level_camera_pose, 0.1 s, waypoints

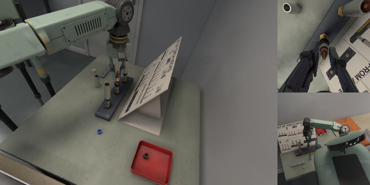R -42 375 471, 0 100 0, 97 0 26, 21. Base. Camera 526, 10 71 70, 99 -14 0
R489594368500600500597500526021 B500500500

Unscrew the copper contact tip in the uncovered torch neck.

R490594368500600500600500496021
